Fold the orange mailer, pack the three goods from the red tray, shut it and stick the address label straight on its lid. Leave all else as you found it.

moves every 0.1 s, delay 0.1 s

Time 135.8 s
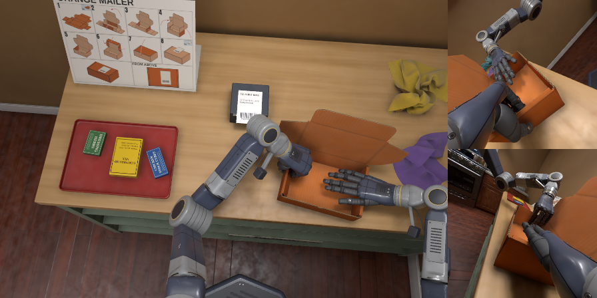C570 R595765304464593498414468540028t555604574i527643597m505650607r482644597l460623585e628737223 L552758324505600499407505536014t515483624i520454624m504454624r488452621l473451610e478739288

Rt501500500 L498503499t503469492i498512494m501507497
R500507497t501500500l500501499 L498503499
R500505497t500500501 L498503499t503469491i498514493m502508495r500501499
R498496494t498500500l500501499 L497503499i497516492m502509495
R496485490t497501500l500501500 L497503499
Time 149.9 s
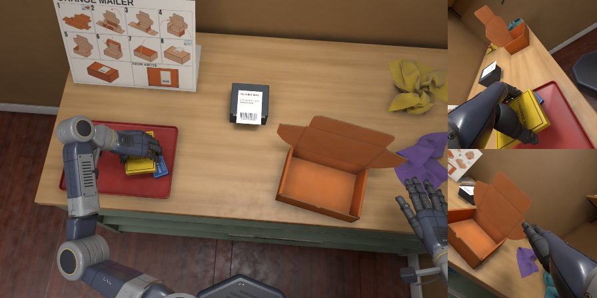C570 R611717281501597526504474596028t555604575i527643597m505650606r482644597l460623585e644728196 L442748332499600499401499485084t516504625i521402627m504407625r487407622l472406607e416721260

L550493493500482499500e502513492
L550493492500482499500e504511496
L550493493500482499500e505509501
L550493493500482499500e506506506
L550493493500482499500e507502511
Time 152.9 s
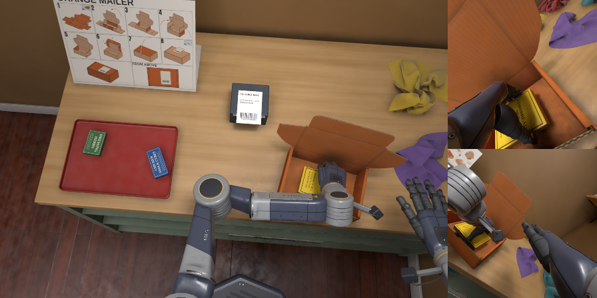C570 R612717281501596526504474596028t555604575i527643597m505650606r482644597l460623585e644728196 L578760313499600500470499405084t515504625i521402627m504407625r487407622l472406607e492719296

L499510500
L499504499
hold
hold
Lt500483502i500506501m501507500r500503500l500501501
L498502499t500494501i500502500m500502500r500501500l500500501
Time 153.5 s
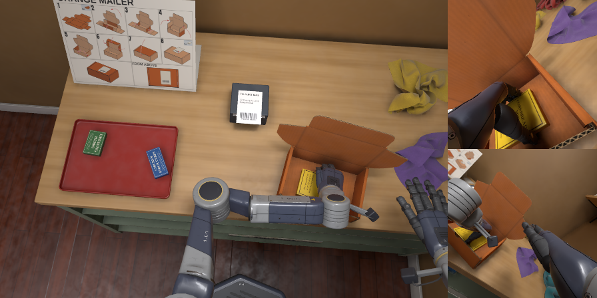C570 R612717281501596526504474596028t555604575i527643597m505650606r482644597l460623585e644728196 L578764313500600500470500405084t514504625i521402627m504408625r487407622l472406607e492722295

Lt500501500i500499500m500499500r500499500l500499500
Lt500501500i500498500m500497500r500497500l500498499
Lt500501500m500496500r500496500l500496498
Lt500501500m500495500r500495500l500495498
Lt500503499i500497499m500486500r500491500l500491495
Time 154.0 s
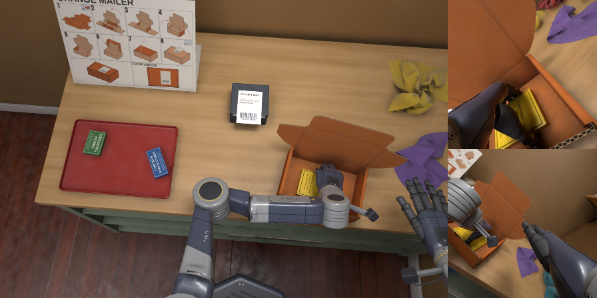C570 R612717281501596526504474596028t555604575i527643597m505650606r482644597l460623585e644728196 L578764313500600500470500405090t515508624i521401626m504406625r487405622l473406607e492722295

Lt501504499i500496499m500485500
Li500495499m500486499r500494500l499493496
Lm500492499r501496500
L499498500
L499484499i500498499m500499500
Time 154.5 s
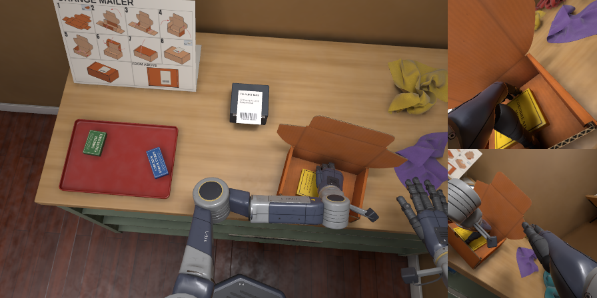C570 R612717281501596526504474596028t555604575i527643597m505650606r482644597l460623585e644728196 L578765313499600500470500405096t515512623i521396625m504389624r487394622l473398604e492722295

L499468499m500503501e503483505
L499461499m500505501e504478506
L498461499m500505501e504479505
L495464499m500503500
L489468501
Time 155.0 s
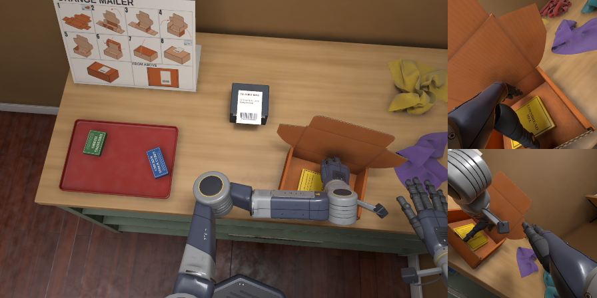C570 R612717281501596526504474596028t555604575i527643597m505650606r482644597l460623585e644728196 L578749313499600500470500405096t515512623i521399626m504392625r488393622l472398603e493714298

L474478505
L459488508
L451494509e457505502
L449495509e454505499
L450496509e453504496
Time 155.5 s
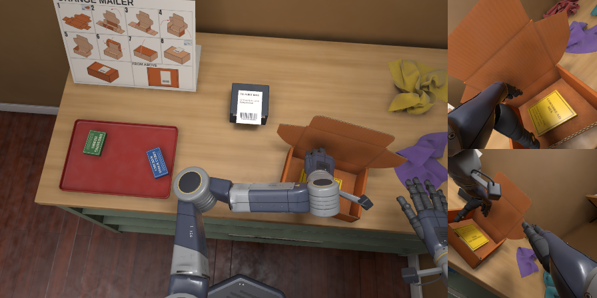C570 R612717281501596526504474596028t555604575i527643597m505650606r482644597l460623585e643728196 L562739316499600500470500405096t515512623i521399626m504393625r488393622l472398603e479712299

L450496510e453504493
L450497510500499500500e455506489
L450498510e457507485
L450500509e457509481
L450501509500499500500e460509478
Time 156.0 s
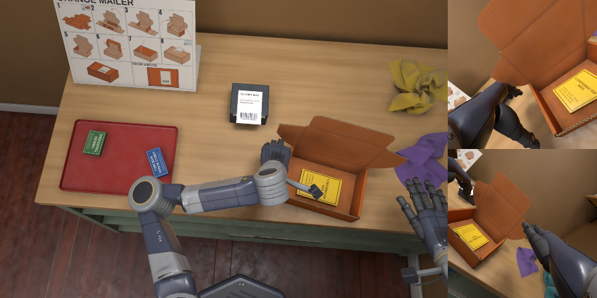C570 R612717281501596526504474596028t555604575i527643597m505650606r482644597l460623585e644728196 L534737322500600500471500404096t515512623i521399626m504393625r488393622l472398603e453715294

L450501510e462509475
L450502510500499501500e465509473
L450503510500498500500e468509471
L451502509e471510470
L450502509500499500500e476507471
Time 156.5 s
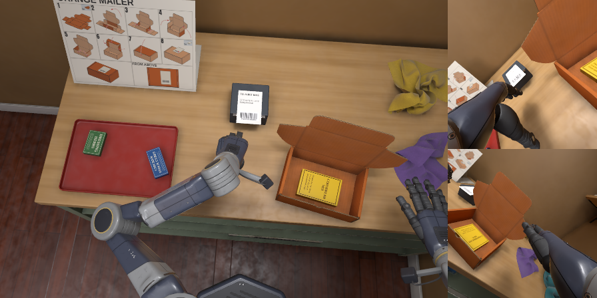C570 R611717281501596526504474596028t555604575i527643597m505650606r482644597l460623585e643728196 L506738328500600500473500404096t515512623i521399626m504393625r488393622l472398603e431721279

L450502510500499501500e478506471
L450502510500498501500e481506472
L451502509500498500500e484505474
L451502509e487504476
L450502510500499500500e489503478
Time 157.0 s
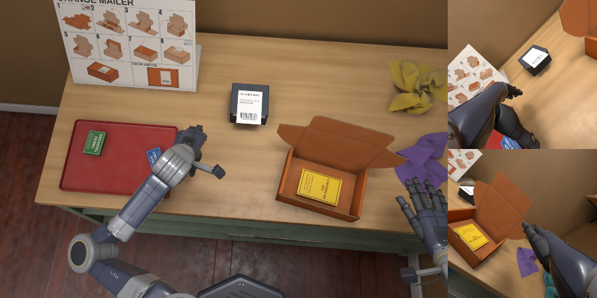C570 R611717281501596526504474596028t555604575i527643597m505650606r482644597l460623585e643728196 L478740334500600500475500403096t515512623i521399626m504393625r488393622l472398603e419725263

L450502510500498500500e492503481
L451502509e493501484
L451502509500499500500e494499487
L450501509500498501500e495498490
L451501509e495495493
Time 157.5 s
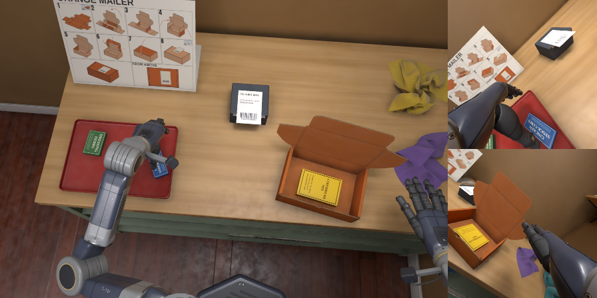C570 R611717281501596526504474596028t555604575i527643597m505650606r482644597l460623585e643728196 L450741340500600499477500403096t515512623i521399626m504393625r488393622l472398603e414726252

L451502509501499500500
L451502510501498500500
L451502510
L451501509e497489505
L451502509500499501500e497486506
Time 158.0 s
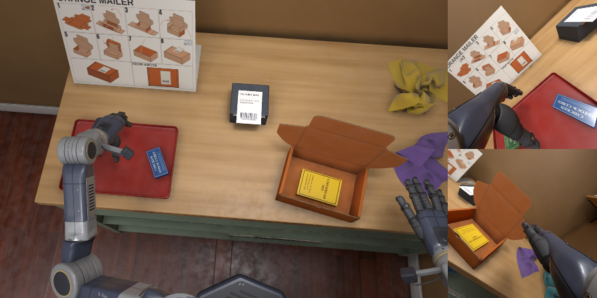C570 R611717281501596526504474596028t555604575i527643597m505650606r482644597l460623585e643728196 L423743346500600500480500402096t515512623i521399626m504393625r488393622l472398603e413723250

L451501509500498501500
L455501508
L473501505501499500500
L492499501
hold
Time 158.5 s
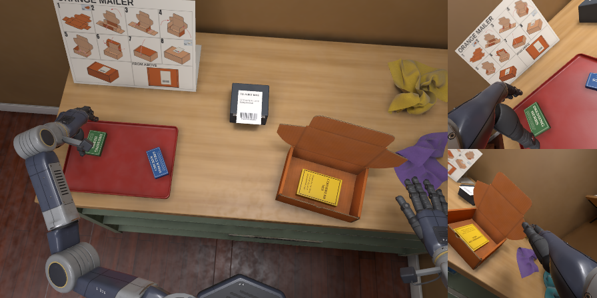C570 R611717281501596526504474596028t555604575i527643597m505650606r482644597l460623585e643728196 L399744351501600500482500402096t515512623i521399626m504393625r488393622l472398603e412717256

hold
hold
hold
L498517501t500495501i500501500m500505500r500505500l500501501
L497533503
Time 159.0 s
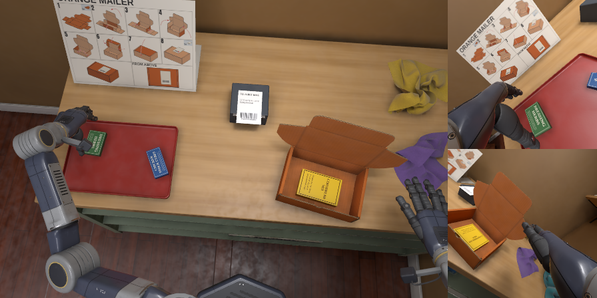C570 R611717281501597526504474596028t555604575i527643597m505650606r482644597l460623585e643728196 L399744351500600500482500402096t515512623i521399626m504393625r488393622l472398603e412717255

L498534501i500498499m500501500r500504500
L499527499i501496499m500502500e503511497
L500519498
L501512498m500502500
L501510498
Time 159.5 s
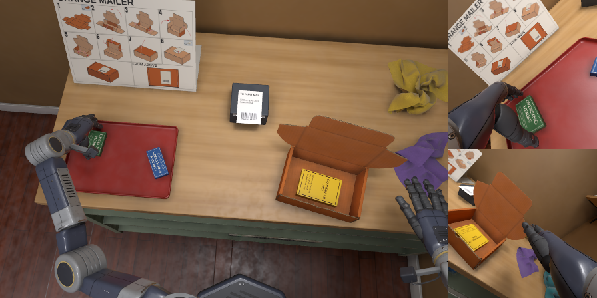C570 R611717281501597526504474596028t555604575i527643597m505650606r482644597l460623585e644728196 L397760352500600500482500402092t516507624i521401626m504399625r488398622l472399604e414724255

L500510499
L500505499
hold
hold
hold
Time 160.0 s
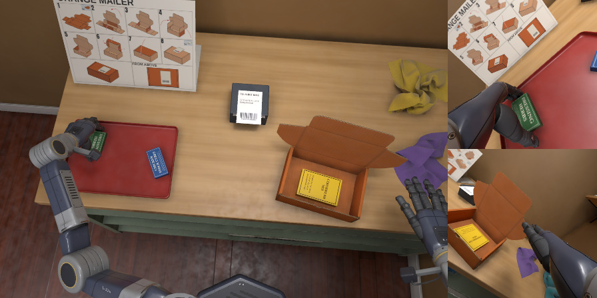C570 R611717281501597526504474596028t555604575i527643597m505650606r482644597l460623585e644728196 L398764351500600500482500402093t516507624i521400626m504399625r488398622l472399604e415726255

hold
Lt499494500i500500499m500504500r499504500l500501501
Li500501499m500505500l500502501
Lt500494500m500505500r500504500l500503502
Lt500494500m500505500r500505500l500505502
Lt500494500m500505500l500504502
Lt500499500i500492498m500505500r500505500l500501501
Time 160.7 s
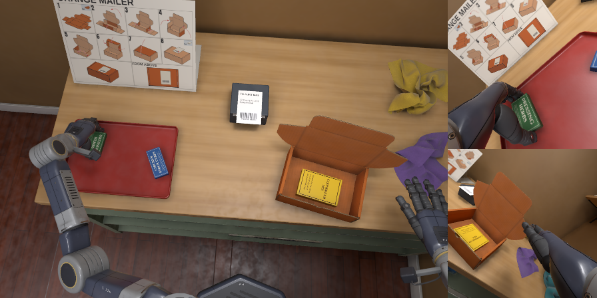C570 R611717281501597526504474596028t555604575i527643597m505650606r482644597l460623585e644728196 L398764351500600500482500402080t515500624i521404627m504405625r487404622l473403606e415726255

Lt500497500m500501500r500501500l500501500
Lt500489501i500498500m500502500
Lt500480500i500506502m500504500
Lt500476499i499510502m500507500r500503500
L500497499t500480499m500510500
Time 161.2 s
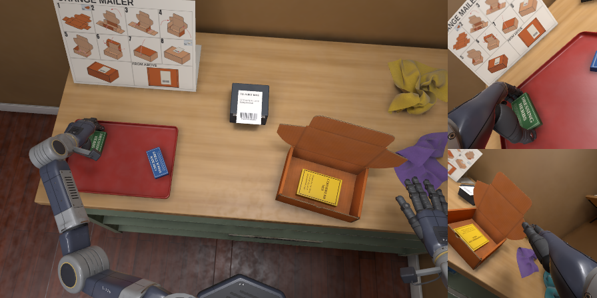C570 R611717281501597526504474596028t555604575i527643597m505650606r482644597l460623585e644728196 L398764351500600500482500402078t516495625i521401626m504405625r487405622l473409608e415726255

L500485499t500480499i500507502m501511500r501506500
L501473499t500479499
L505469498t499478499i500505501
L511472496
L526479494e496497493
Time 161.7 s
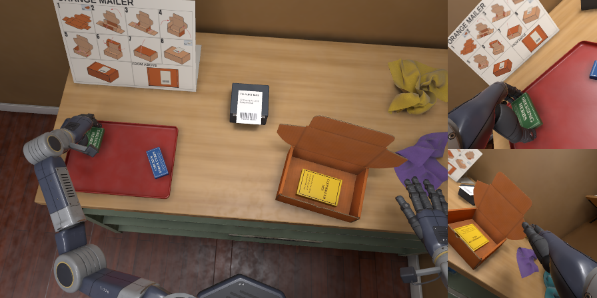C570 R611717281501597526504474596028t555604575i527643597m505650606r482644597l460623585e644728196 L398755351500600500482500402076t516496625i521404627m504406625r488406621l473409609e414722255

L541488491500501500500e497504489
L549493489
L550495489500502500500
L551495489
L551494489499501499500e502505499
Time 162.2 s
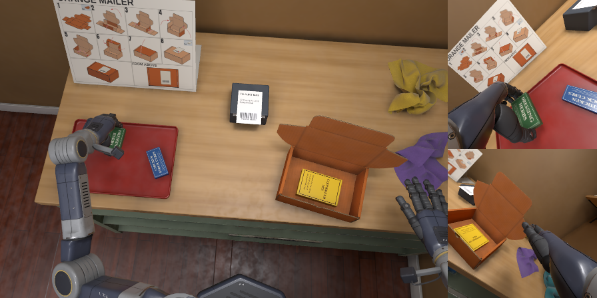C570 R611717281501597526504474596028t555604575i527643597m505650606r482644597l460623585e643728196 L420748347499600500480500402076t516496625i521404627m504406625r488406621l473409609e413725250

L550494489499501499500e502503502
L550494488500502500500e503503505
L551495489e505503508
L551495489500502500500t497478499i500504501r500505501e506501512
L551495489e506500515
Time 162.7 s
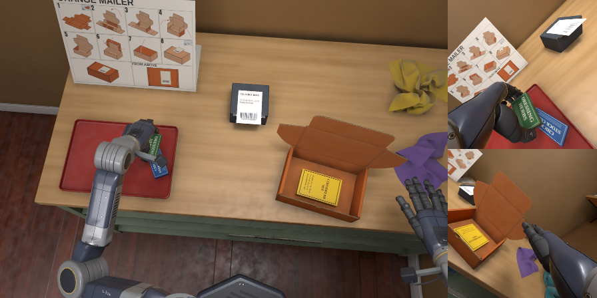C570 R611717281501597526504474596028t555604575i527643597m505650606r482644597l460623585e643728196 L448745341499600500478500402076t516496625i521404627m504406625r488406621l473409608e415728251

L551495489e508499519
L550494489500501499500e509497521
L550494489500502499500e511496523
L550495489499502500500e514495527
L550495489499502500500e516493529
